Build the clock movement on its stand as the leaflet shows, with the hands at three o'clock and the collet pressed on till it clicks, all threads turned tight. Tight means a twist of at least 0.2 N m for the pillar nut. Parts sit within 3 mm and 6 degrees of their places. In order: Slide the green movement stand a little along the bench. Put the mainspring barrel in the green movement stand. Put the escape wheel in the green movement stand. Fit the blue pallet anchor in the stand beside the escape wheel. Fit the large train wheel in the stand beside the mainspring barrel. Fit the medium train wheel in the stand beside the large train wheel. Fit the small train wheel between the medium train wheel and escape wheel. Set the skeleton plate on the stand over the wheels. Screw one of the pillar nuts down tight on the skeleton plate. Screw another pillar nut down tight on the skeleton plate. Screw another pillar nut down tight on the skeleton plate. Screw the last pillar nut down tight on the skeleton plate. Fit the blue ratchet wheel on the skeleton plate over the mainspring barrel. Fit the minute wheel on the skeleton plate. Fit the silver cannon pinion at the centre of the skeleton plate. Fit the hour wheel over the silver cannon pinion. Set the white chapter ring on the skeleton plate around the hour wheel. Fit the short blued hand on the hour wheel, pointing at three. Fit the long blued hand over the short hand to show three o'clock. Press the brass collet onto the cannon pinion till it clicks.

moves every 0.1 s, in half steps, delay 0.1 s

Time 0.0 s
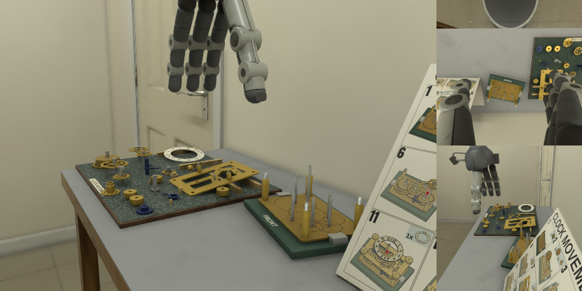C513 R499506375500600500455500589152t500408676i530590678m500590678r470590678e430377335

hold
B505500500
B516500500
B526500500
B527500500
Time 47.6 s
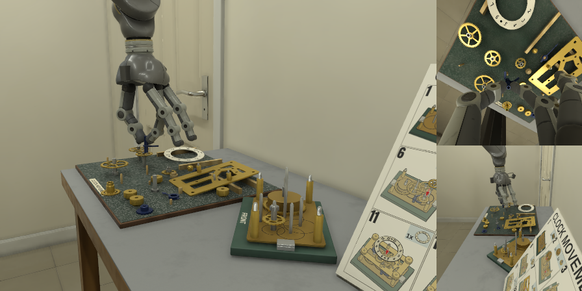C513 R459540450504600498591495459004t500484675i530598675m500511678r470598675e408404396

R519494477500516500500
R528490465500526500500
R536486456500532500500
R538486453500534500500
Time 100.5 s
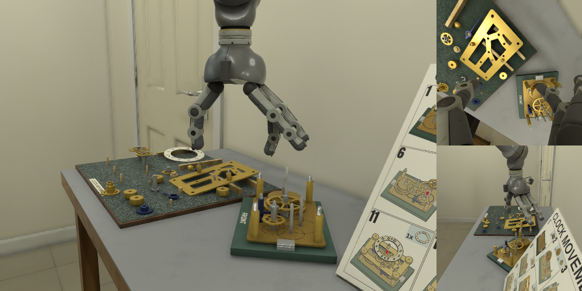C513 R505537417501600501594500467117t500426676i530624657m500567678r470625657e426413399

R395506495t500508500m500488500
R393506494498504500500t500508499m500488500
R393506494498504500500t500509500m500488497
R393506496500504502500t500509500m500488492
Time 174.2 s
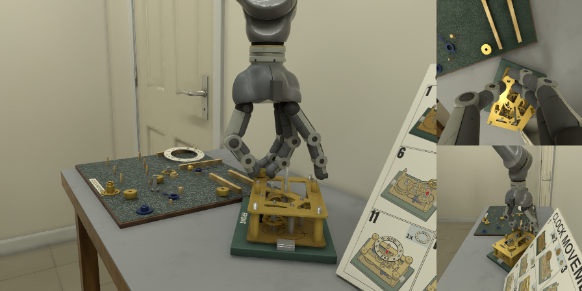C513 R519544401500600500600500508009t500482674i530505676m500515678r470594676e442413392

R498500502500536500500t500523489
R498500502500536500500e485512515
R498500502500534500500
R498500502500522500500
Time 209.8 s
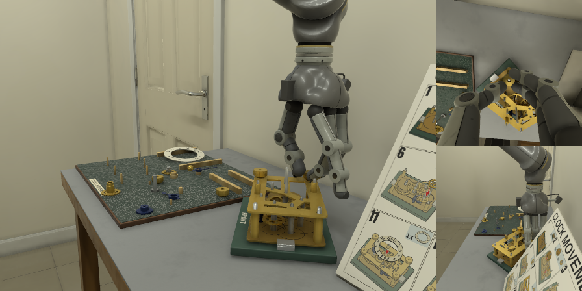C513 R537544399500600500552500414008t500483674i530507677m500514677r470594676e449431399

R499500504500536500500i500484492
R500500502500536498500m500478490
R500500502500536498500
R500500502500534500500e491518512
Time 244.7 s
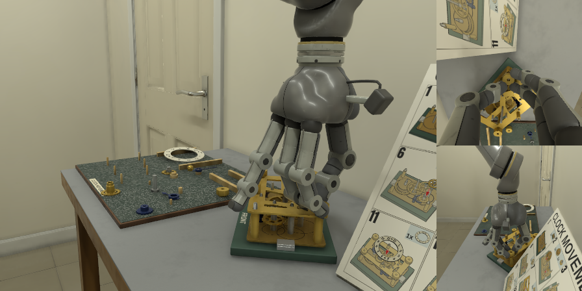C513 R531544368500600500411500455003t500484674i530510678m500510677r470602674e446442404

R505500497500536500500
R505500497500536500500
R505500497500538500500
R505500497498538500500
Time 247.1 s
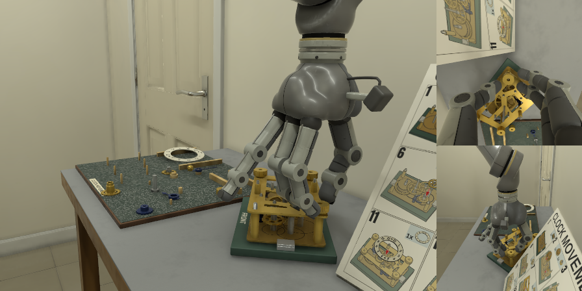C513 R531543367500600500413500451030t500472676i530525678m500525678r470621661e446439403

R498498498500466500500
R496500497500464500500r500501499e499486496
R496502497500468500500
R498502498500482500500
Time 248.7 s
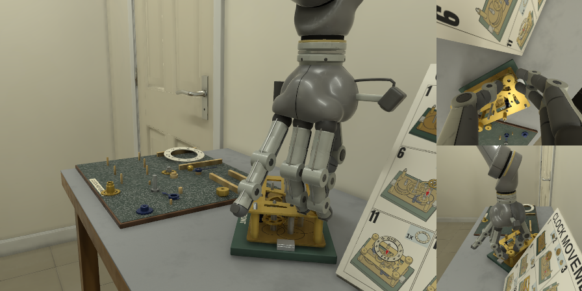C513 R531544366500600500433500426021t500476676i530521678m500521678r470622660e447436402

Rt500505500i500495500m500495500
Rt500505500i500495500m500495500
Rt500499500i500495500m500495500
Ri500495500m500499500
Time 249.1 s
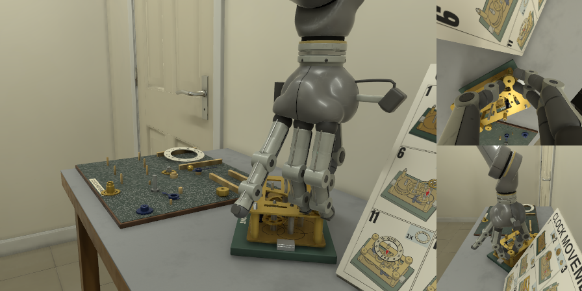C513 R531544366500600500433500426014t500479676i530516678m500517678r470622660e448436402

Ri500495500m500501500
Ri500495500m500501500
Ri500495500
Rt500507498i500496498m500495498
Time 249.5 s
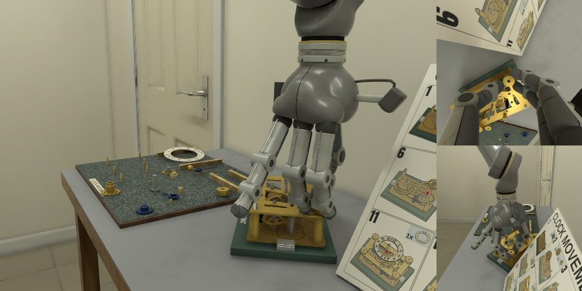C513 R531544366500600500433500426016t500478676i530510679m500517678r470622660e448436402

Rt500515494i500491495m500488495r500499501
Rr500494505
Rt500515494i500490495m500488496r500491507
Rt500516493i500488495m500486495r500491507
Rt500518492i500487494m500485494r500493505
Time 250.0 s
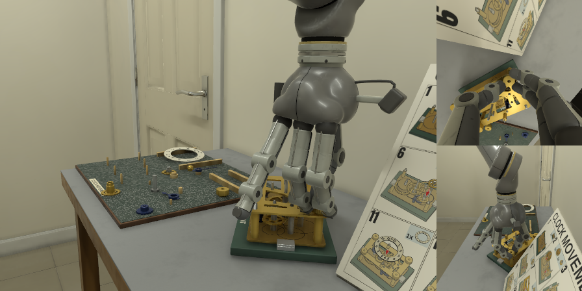C513 R531544366500600500433500426011t500481675i530508677m500515677r470616664e448436402

Rm500485494r500495504
Rt500520491i500486493m500483493
Rt500523490i500484492m500481492
Rt500525488i500482491m500479491
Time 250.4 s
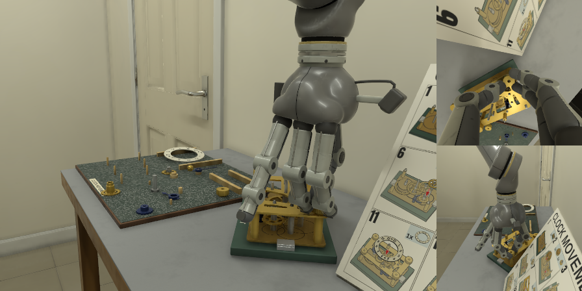C513 R531544366500600500433500426010t500481675i530508677m500515677r470608670e448436402

hold
R500498500500508500500
R502498500500522500500
R502500502498532500500
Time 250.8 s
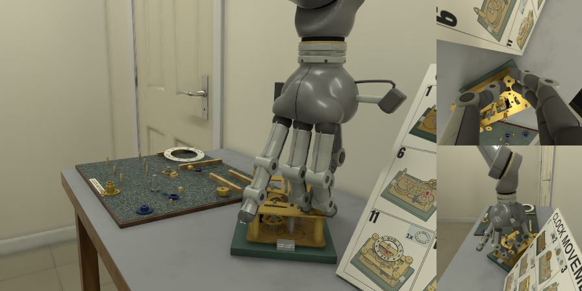C513 R531544366500600500431500428009t500482675i530507677m500514677r470606671e448436402

R502500502498534500500t500522489i500484492m500480491r500501499
R502498500500534500500t500523489
R502498500500536500500t500524489i500484492m500478490
R502500500500536500500t500523489
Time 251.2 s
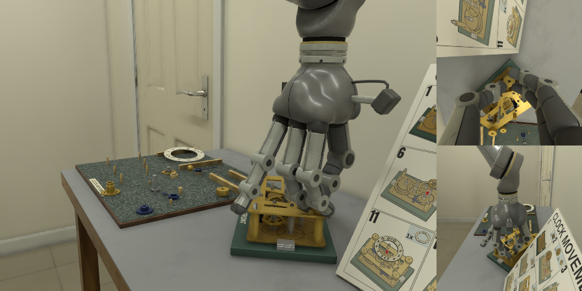C513 R532544367500600500416500446008t500483674i530507676m500514677r470604673e447440403

R502500500500536500500r500505497
R502500500500538500500
R502500500500538500500e496528509
R502500500498538500500
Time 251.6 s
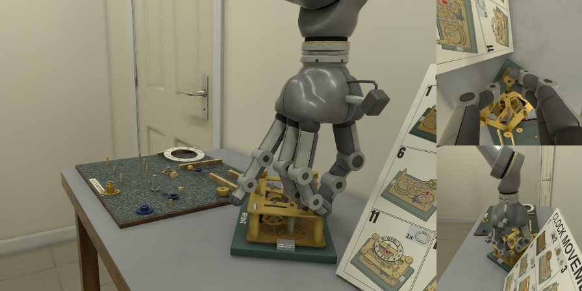C513 R533544367500600500405500470008t500483674i530505676m500515678r470605672e447443404

R502502500498538500500i500490495m500475488
R502508500500536502500i500491495m500479491
R502508500500536502500t500518492i500490495m500478490
R500508500500530502500
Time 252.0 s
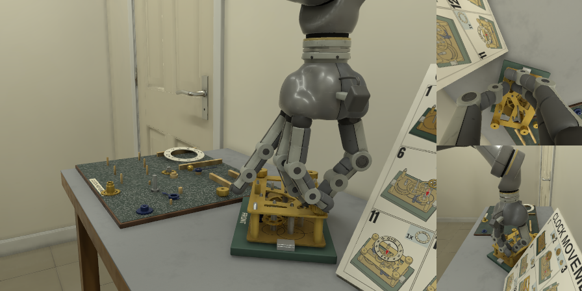C513 R533543367501600500400501497002t500489671i530499673m500515678r470608671e446448406

hold
hold
hold
R500500500500500500500
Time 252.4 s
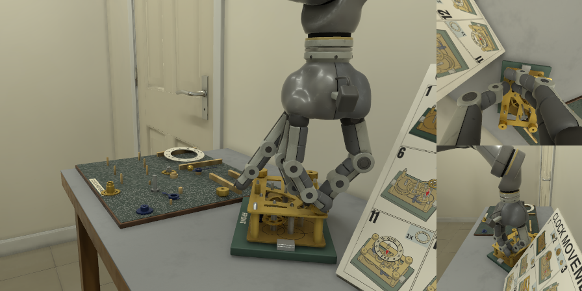C513 R534543367501600501400501509002t500489672i530498674m500514678r470608671e446449406

hold
hold
hold
Rt500516492i500492495m500480491r500501499
Rt500505497i500504499m500491495r500505496
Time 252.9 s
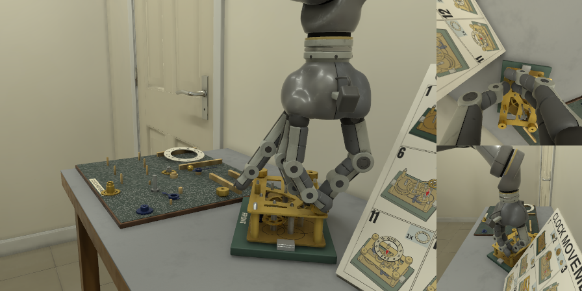C513 R534543367501600501400501508001t500490672i530498674m500514678r470608671e446449406

Rt500489502i500521503m500506499r500514489
Rt500481503i500521503m500512500
Rt500478505i500523505m500512501
Rt500482503i500519503
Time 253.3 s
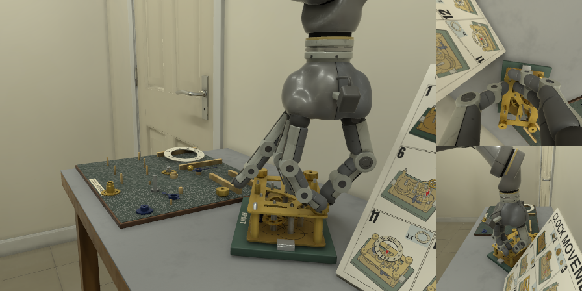C513 R534543367501600501400501508013t500483673i530511675m500520677r470614666e446449406

Rt500493501i500511501m500503500r500505496
Rt500499500i500505501r500504497
R500496500r500505496
R498486500498502502500r500505495
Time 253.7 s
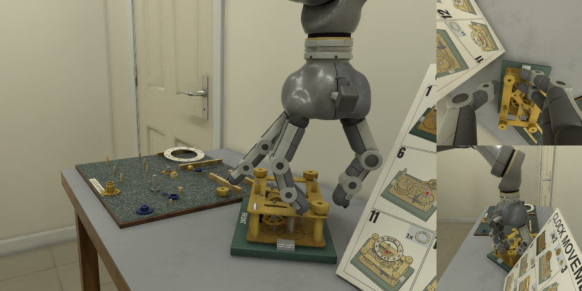C513 R534543367501600501400501509035t500469676i530528678m500528678r470619662e446449406

R495470505498500502500r500504496
R489444514500490500500t500501500r500504496
R483434523500480500500m500500501r500503497
R477450532500470500500
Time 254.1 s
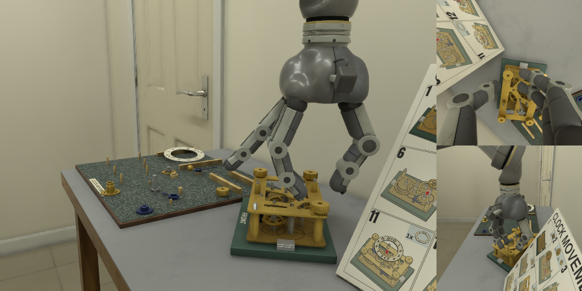C513 R533536369500600500400500506034t500470676i530528678m500527678r470621661e443444406

R475478540500464502500
R473496541500462502500r500503497
R473506541500462500500r500503497
R471510541500464500500r500503497
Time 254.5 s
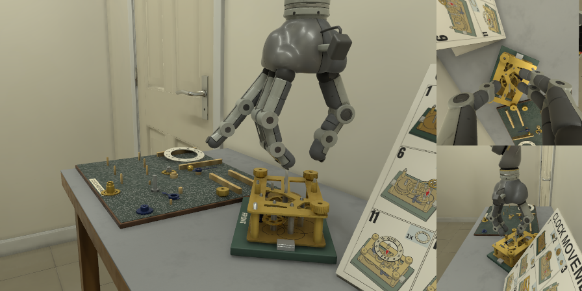C513 R527530377500600500402500481034t500470676i530528678m500528678r470619662e436436407

R473512541500464500500r500506494
R473510541500462500500e470494508
R473510541500462500500
R473510541500464500500
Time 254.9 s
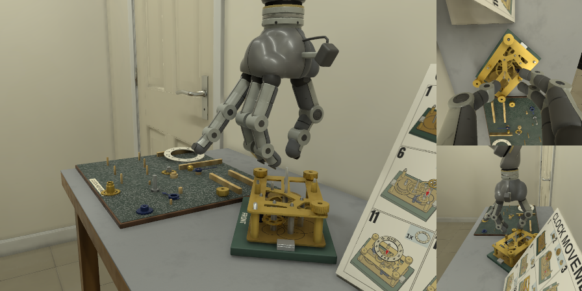C513 R521532386500600500412500453034t500470676i530528678m500527678r470618662e429434409

R473510541500464500500
R473510541500462502500
R471510541500462502500
R473510541500464500500
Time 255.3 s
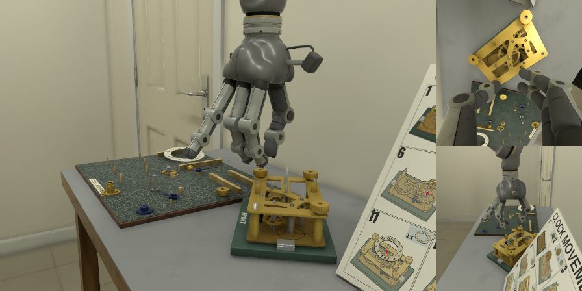C513 R515534395500600500429500430034t500470676i530528678m500527678r470619662e423431410

R473510541500464500500
R473510541502464500500
R471510541502462500500
R472510539500462500500
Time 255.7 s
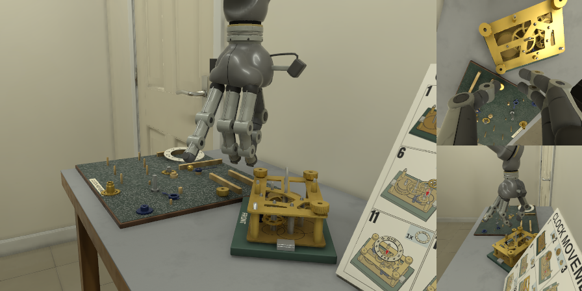C513 R509537405500600500451500413034t500470676i530528678m500527678r470619662e418429410

R473514541500464500500
R475520540500466500500e478506506
R479526532500472500500
R486530518500482500500
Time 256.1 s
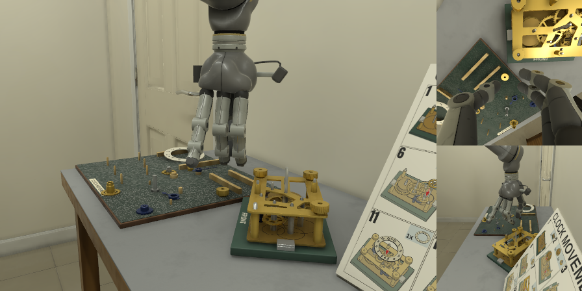C513 R503540413500600500477500403034t500470676i530528678m500527678r470619662e414428410

R494526507
R500514500
hold
hold
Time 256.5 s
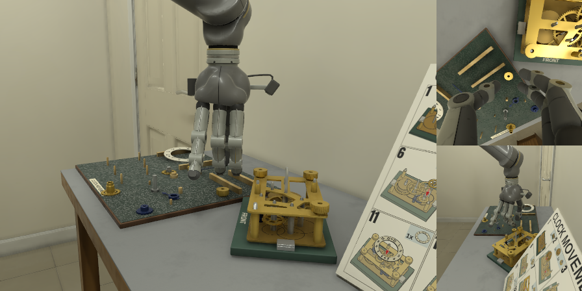C513 R501545416500600499485499401034t500470676i530528678m500527678r470619662e413431411

R500500500
hold
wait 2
R500514500t500499500i500501500m500501500
R502530500500498500500
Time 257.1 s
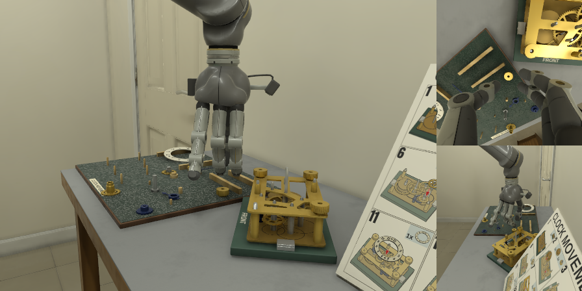C513 R501545416500600500485500401034t500470676i530528678m500527678r470619662e413431411

R502544500
R500552500
R500542500
R500528500
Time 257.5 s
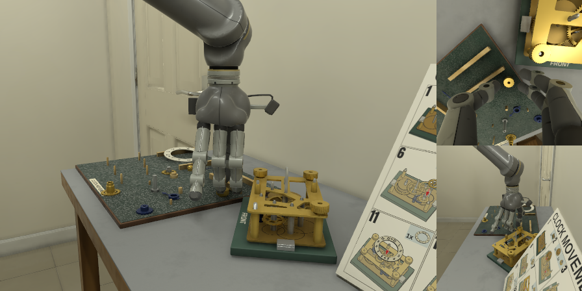C513 R501555416500600499486499401035t500469676i530529678m500528679r470619662e415436413

R500512500
hold
hold
hold
hold
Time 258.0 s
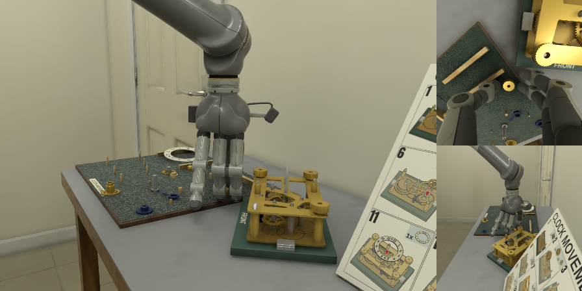C513 R501558416500600500486500401035t500469676i530529678m500528679r470619662e416438413

Rt500509500i500494500m500494500
Rt500511500
Rt500505500i500494500m500494500
Rt500505500i500494500m500494500
Rt500502499i500498499m500498499
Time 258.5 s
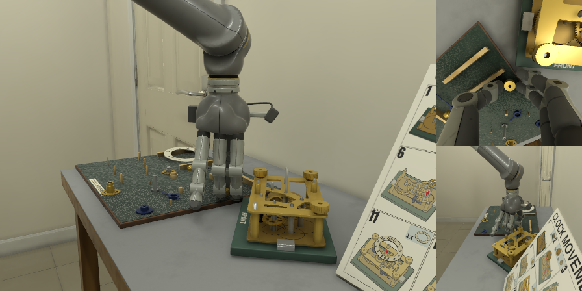C513 R501558416500600500486500401022t500477676i530522679m500523679r470619662e416438413

Rt500505498i500498498m500497498r500504496
Rt500507497i500497498m500495497r500501500
Rt500508498i500496499m500493498r500496503
R500494500r500494505
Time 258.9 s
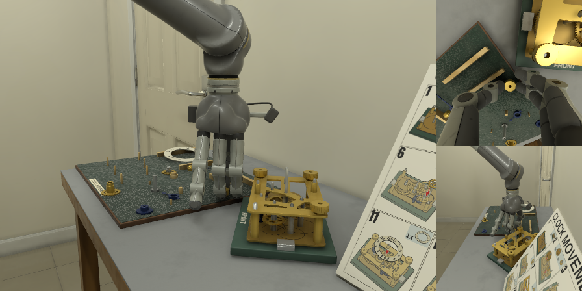C513 R501558416500600500486500401021t500479675i530519677m500523678r470619662e416438413

R500484500t500506498m500492498r500492506
R500468500i500498500m500490497r500492505
R500450500r500494504
R500448498r500494504
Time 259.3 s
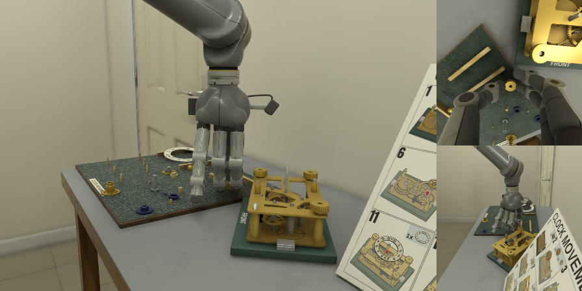C513 R501551416500600500486500401020t500480675i530516677m500524679r470608670e415434412

R500458498t500506498r500493504e491480494
R500474500r500496503
R500488502
hold
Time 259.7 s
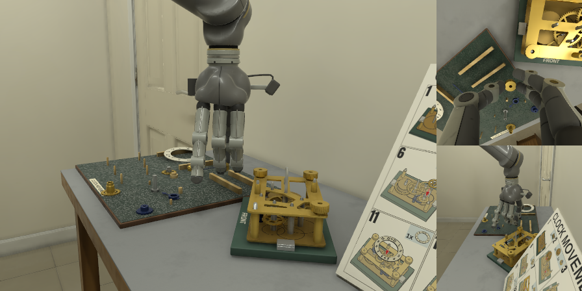C513 R501545416500600500486500401020t500480675i530515676m500524679r470604673e413431411

Rr500504497
hold
R500494498
R501484494500498500500
R503478484500492500500
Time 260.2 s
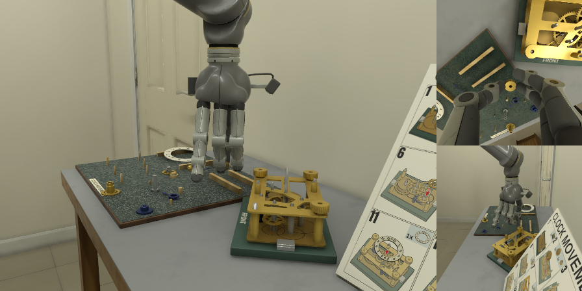C513 R501544416500600500486500401020t500480675i530515676m500524679r470603673e413430411

R506476471500486502500
R509478457500478502500
R511484445498472500500
R513486437498470500500
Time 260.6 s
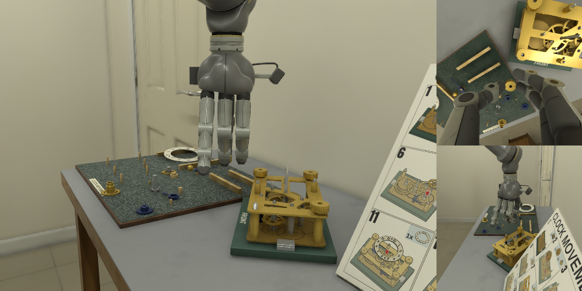C513 R503539410499600500497500400020t500480675i530515676m500524679r470603674e415424408

R513484435498468502500
R514484431498466502500
R514484431498466500500e526468475
R514484431498468500500e526470475
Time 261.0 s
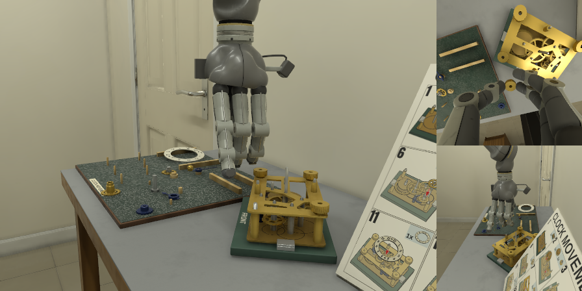C513 R506536396500600498522498402020t500480675i530515676m500524679r470603674e421416402

R514484431498468500500e529468469
R514486433498466500500e527468467
R513486435498468500500e527470467
R512490441498470500500e526474471
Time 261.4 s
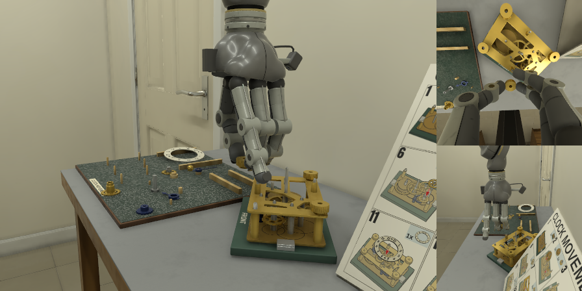C513 R509533381501600497546497411020t500480675i530515676m500524679r470603674e427409396

R511502449498474500500e525484477
R508514463498482500500
R504520480498492500500
R501518494
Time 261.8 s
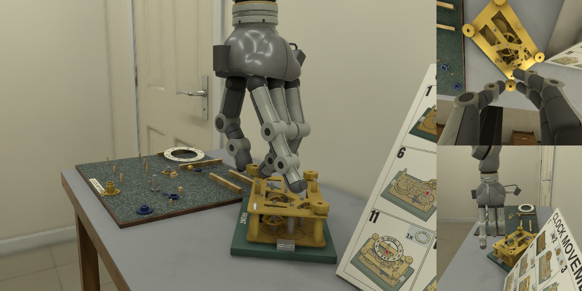C513 R511533370501600497562497422020t500480675i530515676m500524679r470603674e433405390

R500508498500500500500
hold
hold
hold
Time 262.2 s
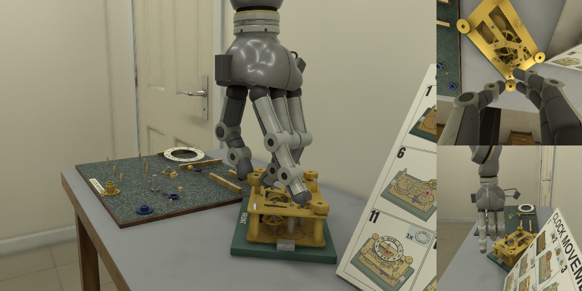C513 R511535369501600496563496422020t500480675i530515676m500524679r470603674e435406391

R500500502
hold
hold
R500506500500498500500t500505499m500489497
R500514500
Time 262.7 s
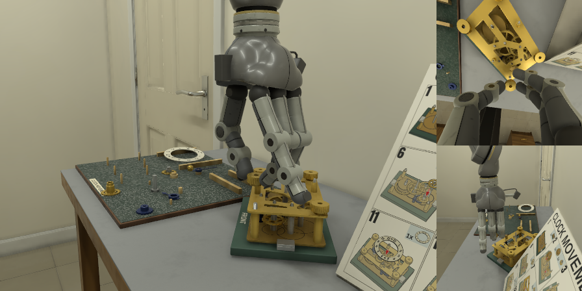C513 R511536369501600496563496422020t500480675i530515676m500524679r470603674e434406391

R500522498
R500524498
R502520500
R500516502
